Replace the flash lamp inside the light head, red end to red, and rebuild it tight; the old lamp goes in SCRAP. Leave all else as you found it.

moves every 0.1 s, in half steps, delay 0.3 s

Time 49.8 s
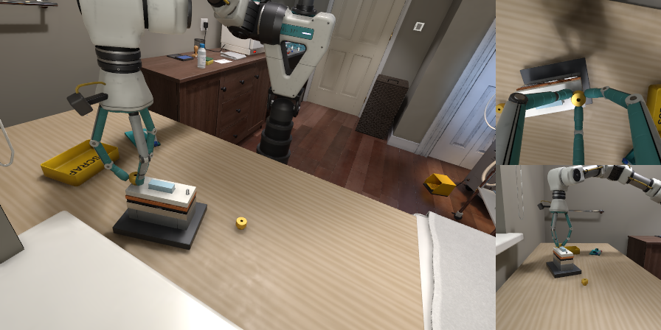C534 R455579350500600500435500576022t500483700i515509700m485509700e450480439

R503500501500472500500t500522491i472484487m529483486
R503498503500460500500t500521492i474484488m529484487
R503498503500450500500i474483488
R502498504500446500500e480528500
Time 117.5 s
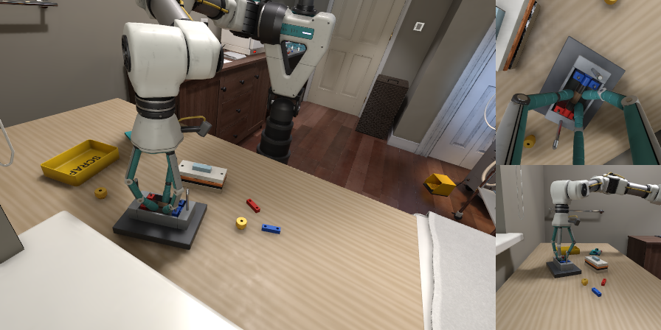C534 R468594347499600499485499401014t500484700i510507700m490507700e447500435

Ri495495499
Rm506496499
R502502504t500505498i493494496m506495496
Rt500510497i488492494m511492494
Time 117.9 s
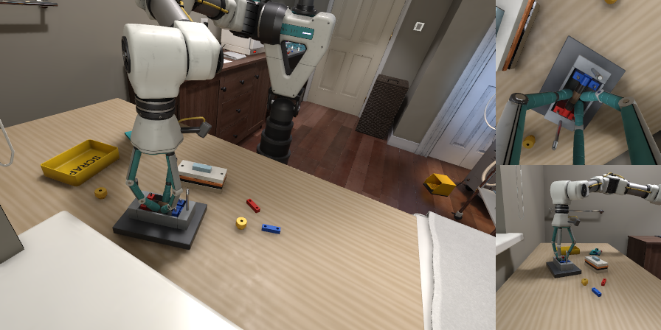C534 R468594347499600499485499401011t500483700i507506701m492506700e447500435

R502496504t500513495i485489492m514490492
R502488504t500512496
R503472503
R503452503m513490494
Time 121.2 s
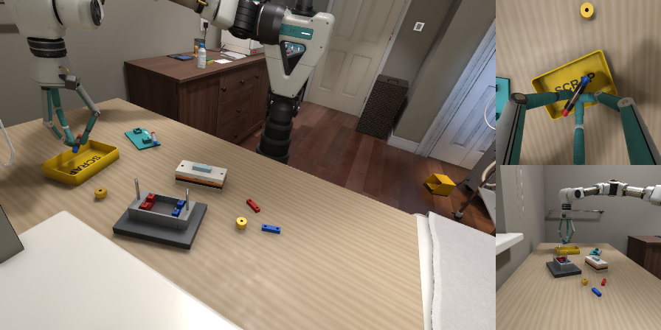C534 R403588388500600500406500466007t500484699i504505700m495505699e412496478

R503558501
R503544501
R503530501
R503516501
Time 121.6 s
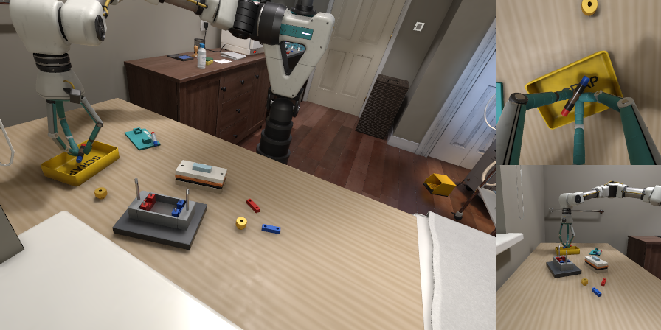C534 R404596388500600500406500466007t500484699i504505700m495505699e412499477

hold
hold
hold
hold
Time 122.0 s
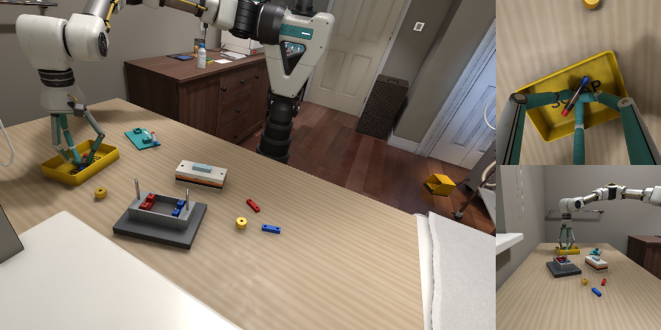C534 R404603388500600500406500466007t500484699i504505700m495505699e412502476

Ri487490494
Rt500508498i493493496m507494496
Rt500502500i504500499m496500499
Rt500497500i511504500m489504500
Rt500497500i513505500m488505501
Ri512505501m489505501
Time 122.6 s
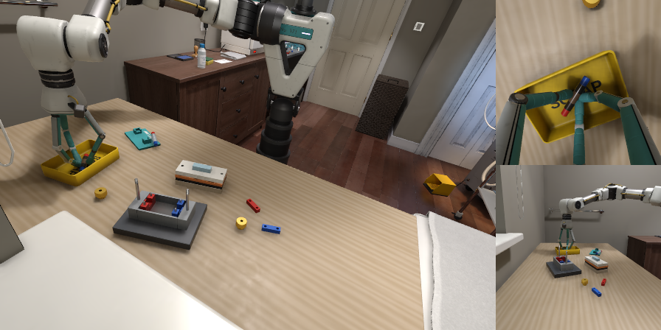C534 R404603388500600500406500466007t500483699i505505700m495505699e412502476

Ri504502500
Rm498501500
Ri498499500m501500500
R503486501m501499500
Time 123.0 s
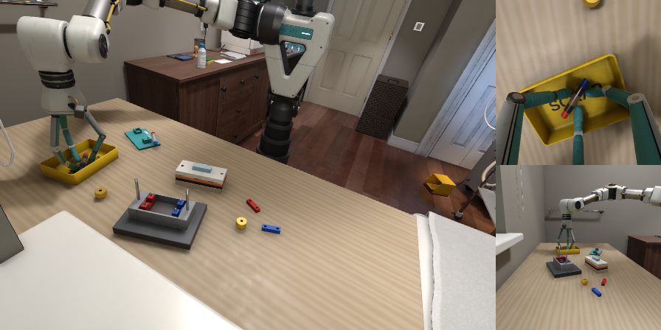C534 R404603388500600500406500466028t500480699i518510700m482510699e412502476

R503474501m501499500e503488501
R503450501
R507430506m501500500
R524420527
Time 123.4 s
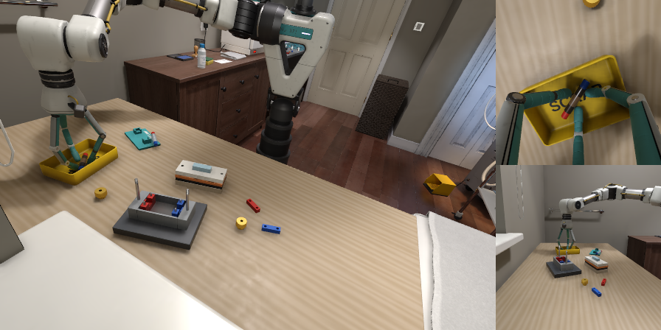C534 R404603388500600500406500466027t500480699i517510699m482510699e412502476

R549422553
R570440579500498500500e481474584
R582460596e478488592
R589480603500496500500e480496595
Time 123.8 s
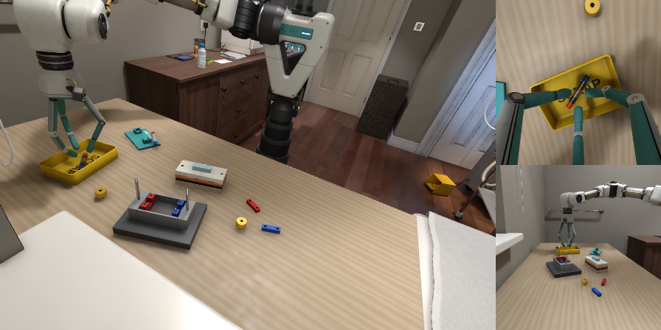C534 R405593390500600500406500466026t500480699i517510699m483510699e411498479

R593492606501494497500e480514595
R595500607e480534591
R595506606501494497500
R585508599
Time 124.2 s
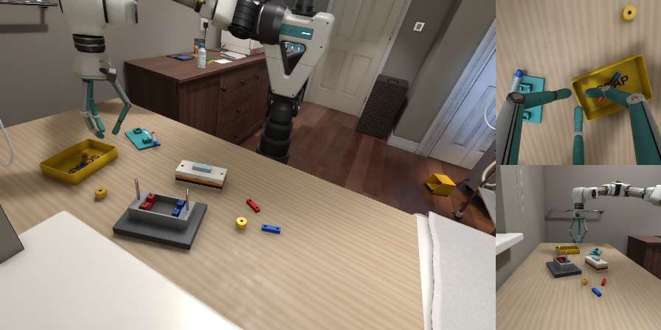C534 R417587405499600499407499464026t500480699i517510699m483510699e408495494

R575508585500496500500
R558506565
R540504544502498499500
R524502525502498499500
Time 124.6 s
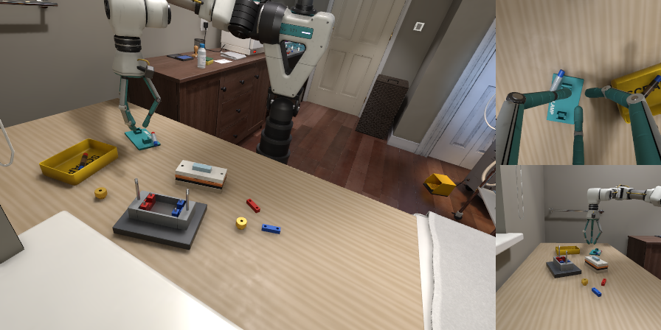C534 R431588422500600499408500462026t500480699i517510699m483510699e405500508

hold
R507498506
hold
hold
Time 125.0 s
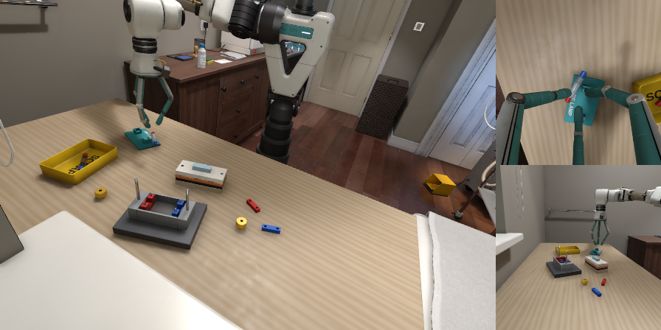C534 R437589429500600499408500460026t500480699i517510699m483510699e404503514

hold
R503498501500486500500
R503498501500470500500
R503500503500440500500
R503500503500412500500e500502506
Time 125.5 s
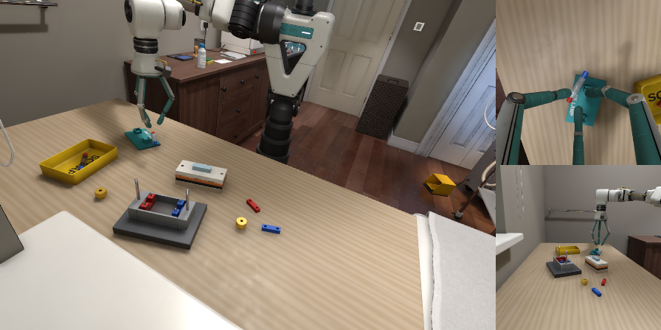C534 R437589429500600500408500460026t500480699i517510699m483510699e404503514

R504500505500388500500
R504500505500376500500
R504500505500370500500e500502506
R504500505501368502500
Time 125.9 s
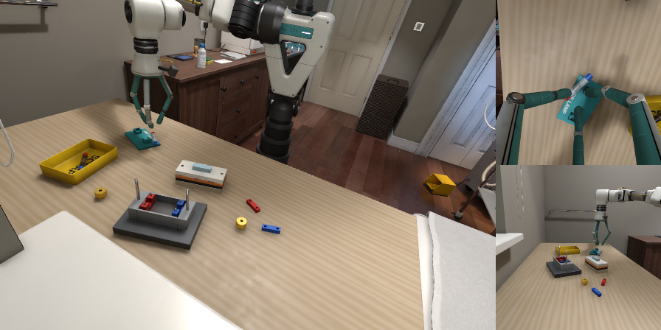C534 R437589430500600500427500431026t500480699i517510699m483510699e404503514

R504500505499366503500
R504500505498366501500
R503500503500366500500e500506506
R504500505500366500500
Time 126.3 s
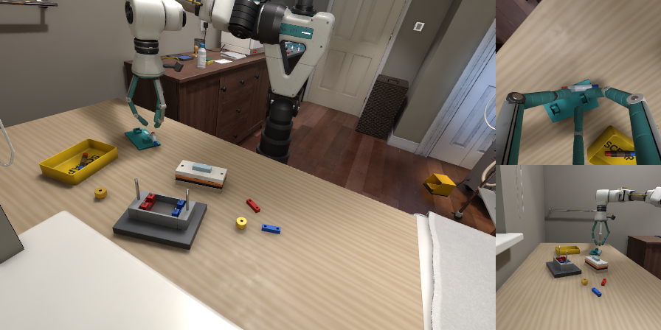C534 R438590430500600500490500400026t500480699i517510699m483510699e404504515

R503500503501366502500
R504500505501366502500e502504504
R504500505501366502500
R504500505500366500500e502500506
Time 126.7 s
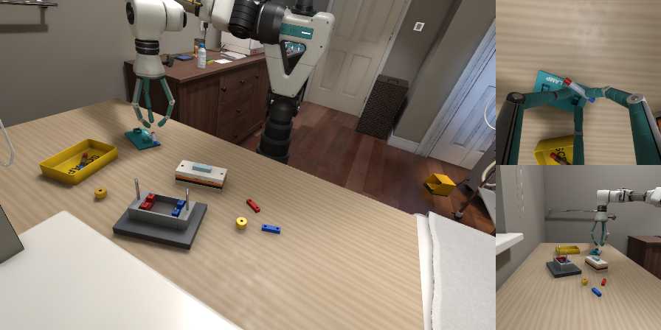C534 R438590431500600500560500420026t500480699i517510699m483510699e404504515

R504500505500370500500
R504500505500378500500
R504500505500402500500
R503500503500428500500
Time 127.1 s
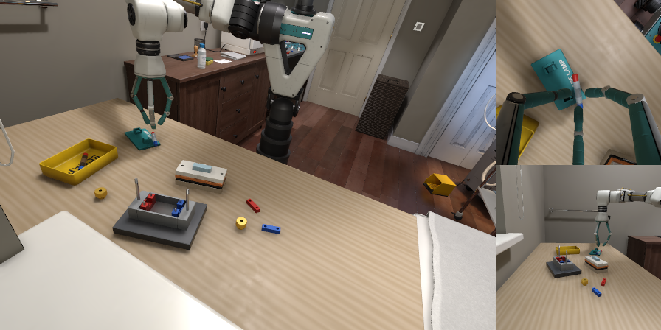C534 R438590431500600500598500482026t500480699i517510699m483510699e404505515

R503498503500456500500
hold
hold
hold
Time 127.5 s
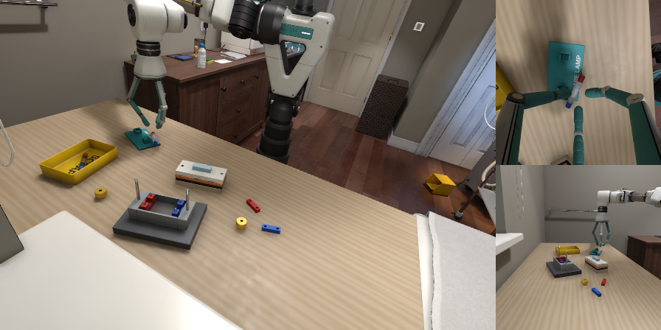C534 R438591432500600500594500534026t500480699i517510699m483510699e404505516

hold
hold
R502508499
R502522499
R503542501e499506492
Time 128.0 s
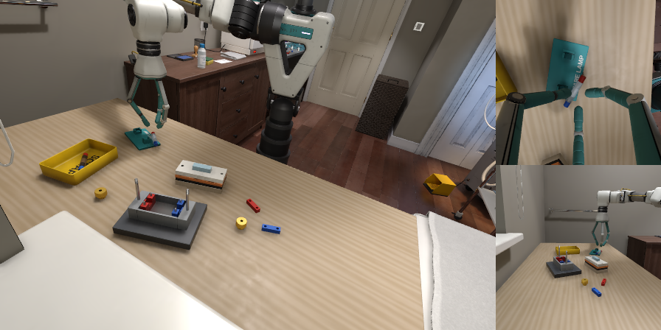C534 R438591432500600500592500540026t500480699i517510699m483510699e404505516

R503554501
R503552501
R503542501t500502500i498499500m502499500
R503526501t500504500i496497500m504498500
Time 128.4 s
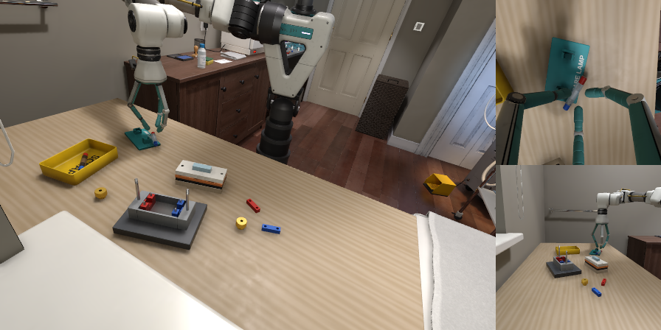C534 R438595432500600500592500540026t500480699i517510699m483510699e403506515

Rt500504500i496497500m504498500
Rt500504500i496498500m504498500
Rt500499500i495497500m504497500
Rm504497500
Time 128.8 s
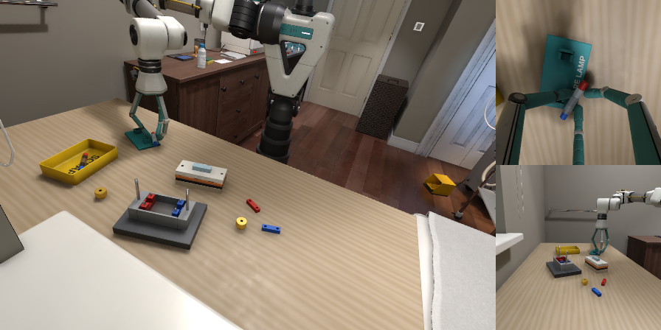C534 R438602432500600500592500540020t500483699i514508700m486509699e403507514

Ri495496500m504497500
Ri495496500m504497500
Ri495496499m504497500
Ri494496499m505497500
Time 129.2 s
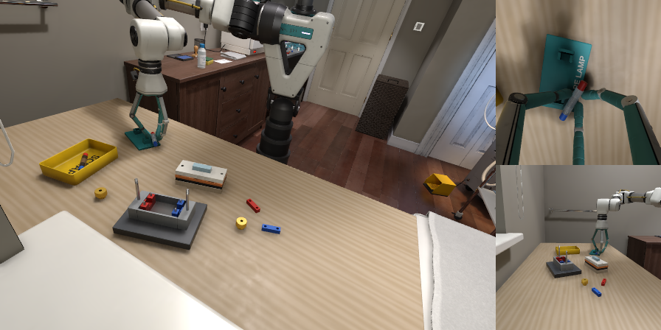C534 R438602432500600500592500540015t500482700i510506700m490506700e403508514

Rt500501500m505496500
Rt500502499i497497498m503498498
Rt500507498i492495496m507495496
R501494502t500511497i487492494m512492494
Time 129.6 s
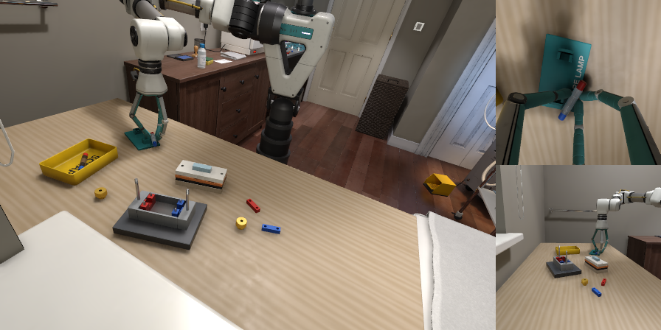C534 R438602432500600500592500540011t500481700i506505700m493505700e403508514

R503484501t500512496i486491493m513491493
R502466499
R504446498m513492494
R508426483501496502500
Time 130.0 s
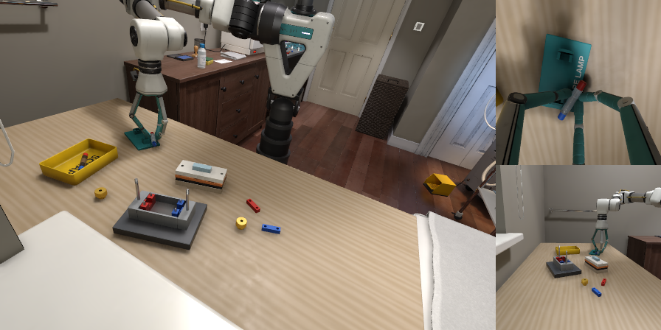C534 R438602432500600500592500540007t500482699i504504699m495504699e403508514

R516414456501488502500
R527412426501478502500
R534424401502468499500
R540438383502460499500
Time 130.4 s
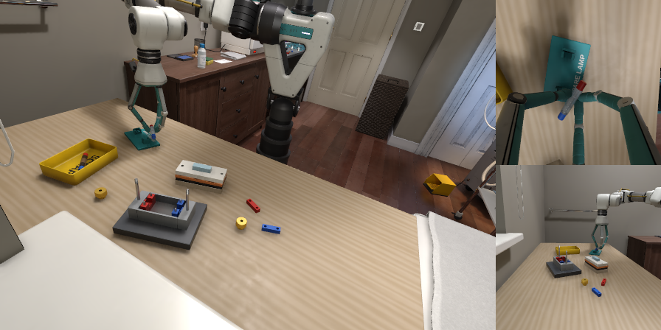C534 R439594431500600500591500541007t500482699i504504699m495503699e403506515

R543452375500456500500
R545462370500454500500e536464374
R547470369497452499500e543470375
R546476368497452499500
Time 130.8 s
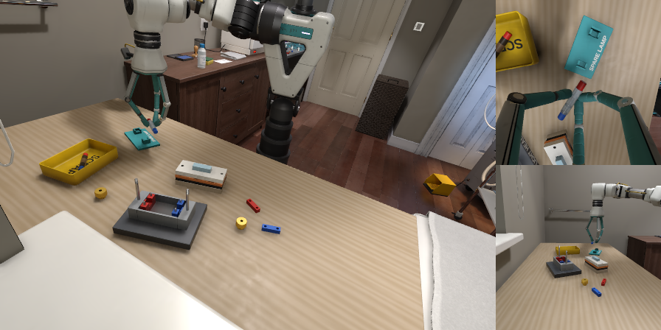C534 R444582415500600501583500556007t500482699i504504699m495503699e406498500

R545480366498452501500
R545484366498454501500
R546486368498454501500e567504381
R546488368498454501500e574510382
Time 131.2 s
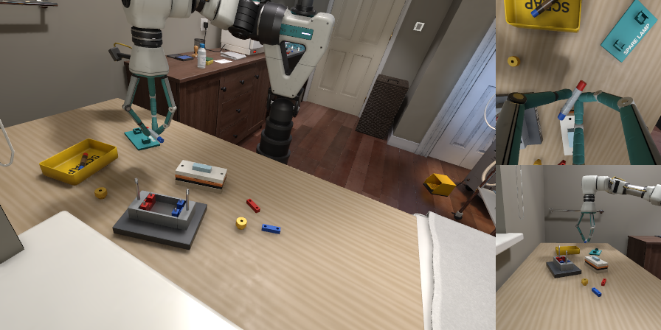C534 R451578394500600501565499576007t500482699i504504699m495503699e413492479

R546492368498452501500e582512385
R545494375498454501500e583520393
R540496385497454499500e581522405
R534496405497460499500
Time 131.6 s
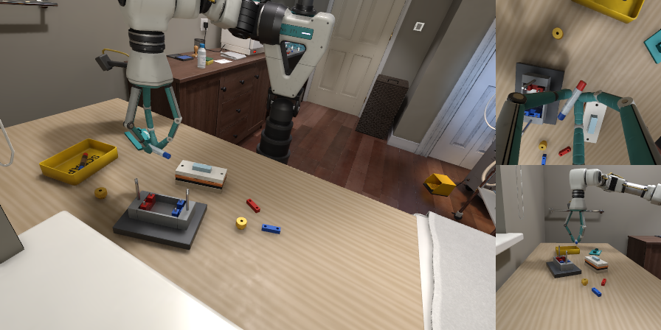C534 R458576372500600501543499590007t500482699i504504699m495503699e424492459

R524498433498470501500
R517498458498480501500
hold
hold
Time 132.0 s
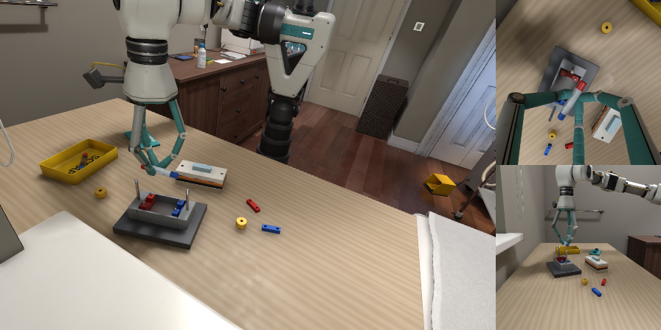C534 R465576354500600501520499598007t500482699i504504699m495503699e438494443

hold
hold
hold
R501502502498498501500
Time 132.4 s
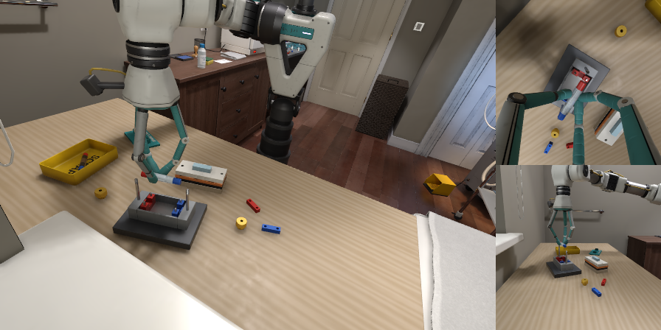C534 R466576350500600500514500599007t500482699i504504699m495503699e442496439

R501510502
R502526504498496501500
R502542504
R503556503
R503562501e501532491
R503558501
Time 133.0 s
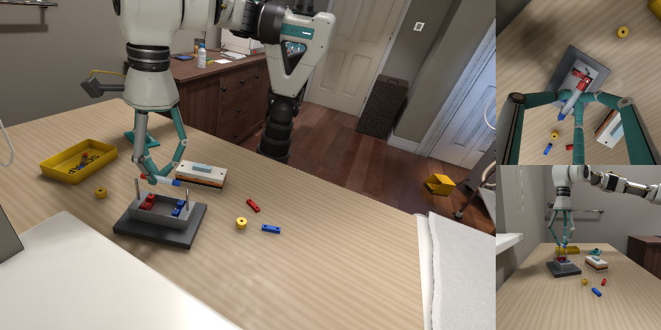C534 R466577350500600500513500599007t500482699i504504699m495503699e441497439

R503548501
R503538503
R503528501
R503522501
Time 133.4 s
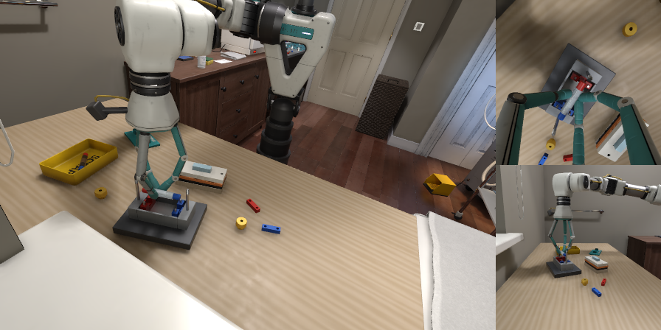C534 R466587350500600499512501599007t500482699i504504699m495503699e441501439

R503516501
R503512501
hold
Rt500511497
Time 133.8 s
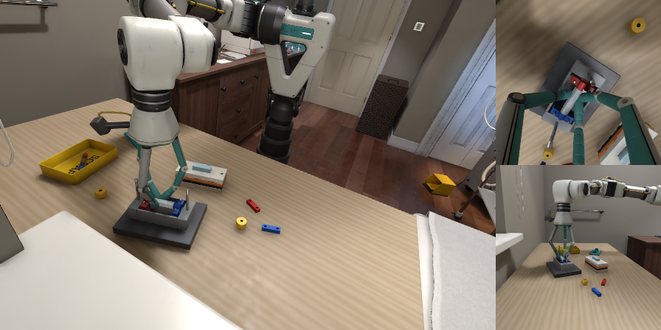C534 R466593350500600499512501599007t500482699i504504699m495503699e441504438

hold
hold
Rt500505498i494495497m507496497
Rt500500499i500500501m500500501
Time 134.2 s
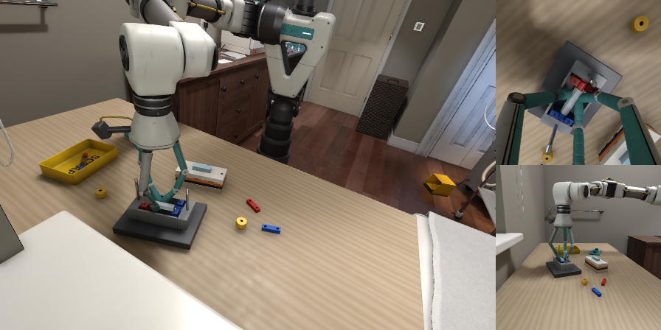C534 R466594350500600499512501599007t500482699i504504699m495504699e441505438

Rt500499500i501501500m499500500
Rt500499501i502501500m499501500
Rt500498500i502501499m499501499
Rt500498500i503501500m498501500
